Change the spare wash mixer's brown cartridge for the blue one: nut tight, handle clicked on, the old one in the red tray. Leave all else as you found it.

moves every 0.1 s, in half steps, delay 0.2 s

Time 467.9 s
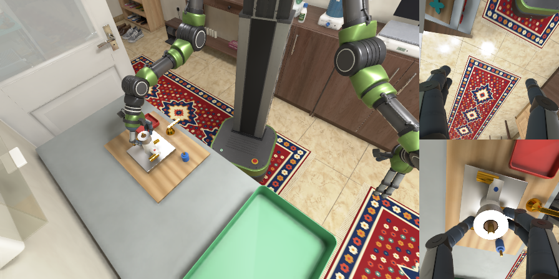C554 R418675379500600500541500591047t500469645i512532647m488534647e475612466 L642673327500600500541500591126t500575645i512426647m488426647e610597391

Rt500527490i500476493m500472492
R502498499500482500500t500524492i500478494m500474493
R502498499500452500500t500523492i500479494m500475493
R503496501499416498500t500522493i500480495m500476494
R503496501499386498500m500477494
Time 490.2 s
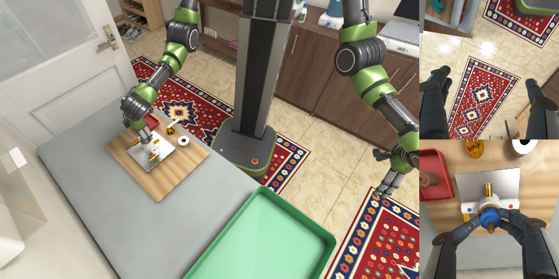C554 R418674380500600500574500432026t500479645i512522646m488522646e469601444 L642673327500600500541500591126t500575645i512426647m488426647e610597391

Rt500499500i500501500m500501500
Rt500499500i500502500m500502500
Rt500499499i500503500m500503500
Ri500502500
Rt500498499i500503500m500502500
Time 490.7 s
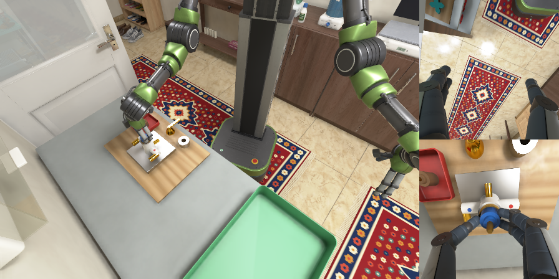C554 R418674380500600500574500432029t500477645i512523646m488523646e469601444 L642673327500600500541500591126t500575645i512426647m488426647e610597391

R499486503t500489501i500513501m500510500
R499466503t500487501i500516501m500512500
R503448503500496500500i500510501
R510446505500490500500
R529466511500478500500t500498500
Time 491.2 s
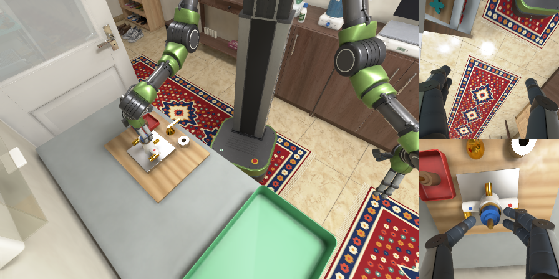C554 R418671380500600500574500432051t500466645i512536646m488533646e469602445 L642673326500600500541500591126t500575645i512426647m488426647e610597391

R551494519500468500500i500499500
R573522524502460499500
R585542529500456500500
R595554532500454500500
R597562533499454498500
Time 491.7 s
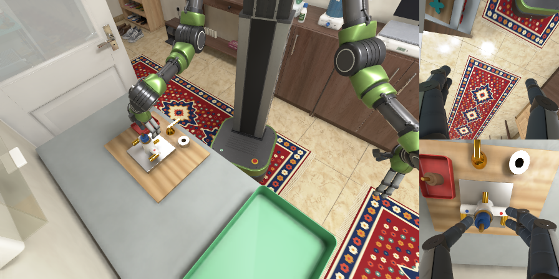C554 R427668382500600500585500448056t500463645i512537647m488536646e475607452 L642673327500600500541500591126t500575645i512426647m488426647e610597391

R597566533499454498500
R595568532499454498500
R585562529500458500500
R574556526500462500500
R557542519500466500500
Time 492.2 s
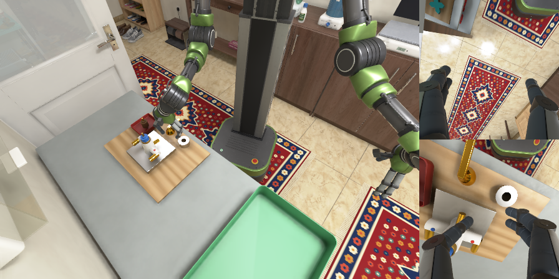C554 R448680388500600500598500478056t500463645i512536647m488536646e485614466 L642673327500600500541500591126t500575645i512426647m488426647e610597391

R539530515499472498500
R521518508497482499500
hold
hold
R501502502500498500500
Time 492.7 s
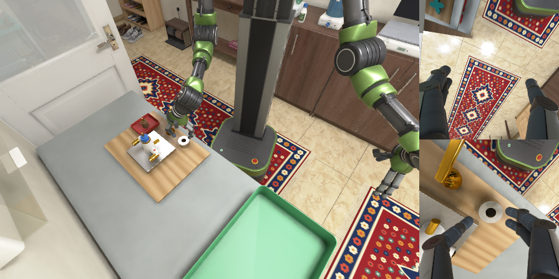C554 R457687391500600500600500499056t500463645i512536647m488536646e489616474 L642673327500600500541500591126t500575645i512426647m488426647e610597391

R499502503
hold
hold
R497520499500504500500
R498538494500506500500
R497552492
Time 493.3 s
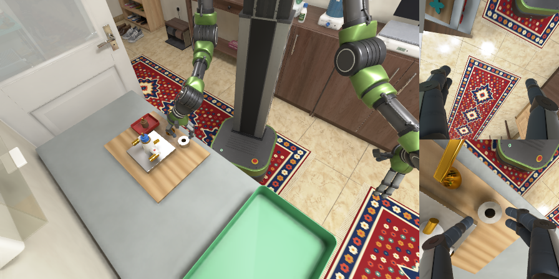C554 R458687391500600500600500500056t500463645i512536647m488536646e490616475 L642673327500600500541500591126t500575645i512426647m488426647e610597391

R498554494
R497548499
R499540503
R499526503
Rt500504501i500496500m500496501
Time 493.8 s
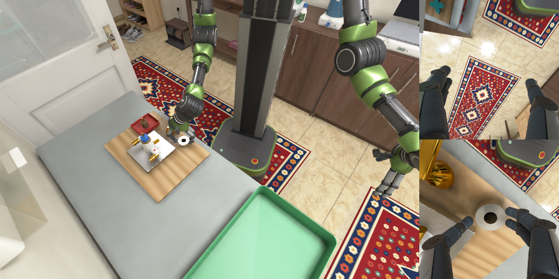C554 R457696390500600500600500497056t500463645i512536647m488536646e489615470 L642673327500600500541500591126t500575645i512426647m488426647e610597391

R501506502500498500500t500505501i500495500
R501504502500496500500t500505500i500495500m500495500
Rt500504500i500495500m500495500
Rt500514496i500490498m500490498
Rt500527490i500480494m500480494
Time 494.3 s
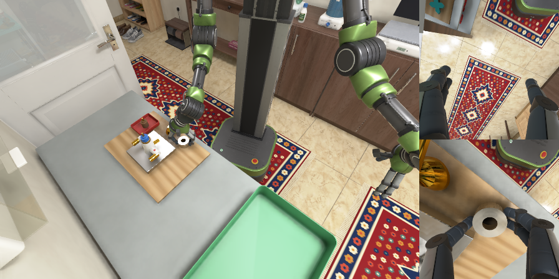C554 R457699390500600500600500498049t500467646i512533647m488533647e489615469 L642673327500600500541500591126t500575645i512426647m488426647e610597391

Rt500533486i500475492m500475492
Rt500528489i500477493m500478493
Rt500524492i500478494m500479494
R498492501500498500500t500522493i500479495m500480495
R496474501499496498500
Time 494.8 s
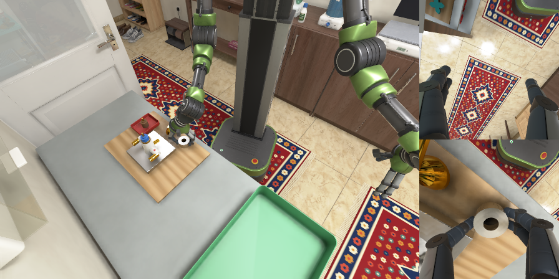C554 R457700390500600500600500499044t500471644i512532646m488532646e489615469 L642673327500600500541500591126t500575645i512426647m488426647e610597391

R487450498499488498500t500522493i500480495
R473428494498480501500
R454414490498472501500
R439406487500466500500
R427404482500462500500
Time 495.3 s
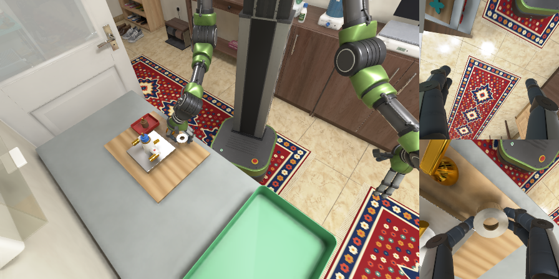C554 R456693389500600500600500505045t500470644i512532647m488532646e489616472 L642673327500600500541500591126t500575645i512426647m488426647e610597391

R417406479500460500500
R413410478500458500500
R410414475498458501500
R408422478499458503500
R410430477499458503500
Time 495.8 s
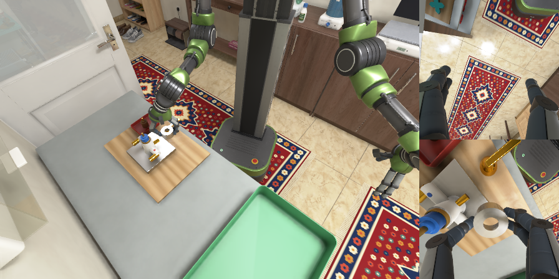C554 R441673385501600500595499531045t500470644i512532647m488532646e486615473 L642673327500600500541500591126t500575645i512426647m488426647e610597391

R417446479501460502500
R427462484500464500500
R443484487500468500500
R460504492498474501500
R476516497498480501500
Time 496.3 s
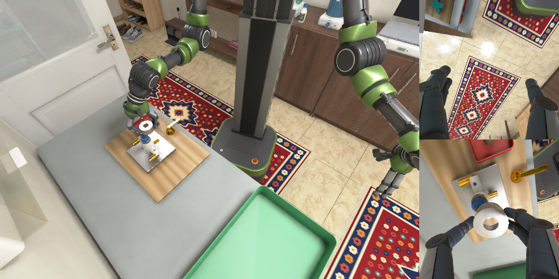C554 R424660380500600500582500557045t500470644i512532647m488532646e479613466 L642673327500600500541500591126t500575645i512426647m488426647e610597391

hold
hold
Rt500521494
hold
hold
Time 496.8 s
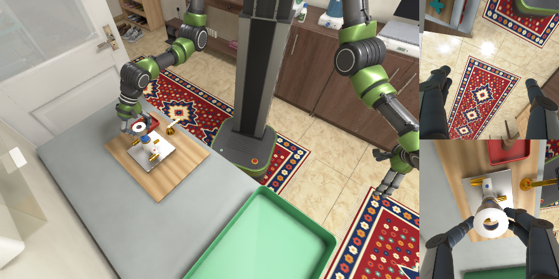C554 R418661379500600500574500567045t500470644i512532647m488532646e476612465 L642673327500600500541500591126t500575645i512426647m488426647e610597391

R500520500
R501536502
R501548502
R499550503
R499546503
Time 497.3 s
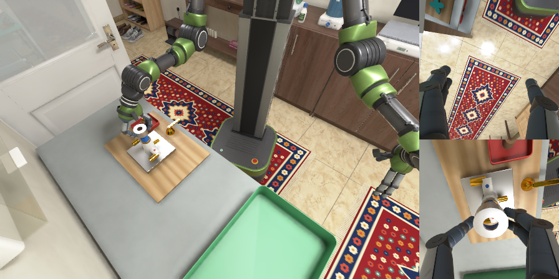C554 R418664379500600500574500567045t500470644i512532647m488531646e476612465 L642673327500600500541500591126t500575645i512426647m488426647e610597391

R499540503500500500500
R501536502
R501530502
R501522502
hold
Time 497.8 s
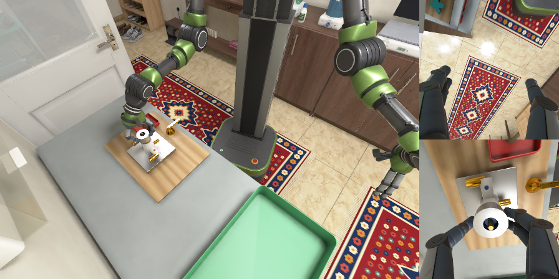C554 R418673379500600500574500567045t500470644i512532647m488531646e476612465 L642673327500600500541500591126t500575645i512426647m488426647e610597391

hold
hold
hold
hold
R497502503500524500500
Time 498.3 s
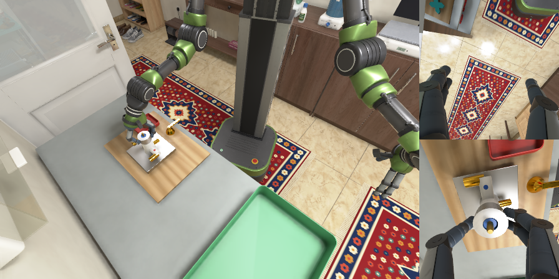C554 R419675379500600500574500567045t500470645i512532646m488531646e476612465 L642673327500600500541500591126t500575645i512426647m488426647e611597391

R497502503500554500500
R497502503500590500500
R497502505501618502500
R497502505501636502500
R497502505499644503500
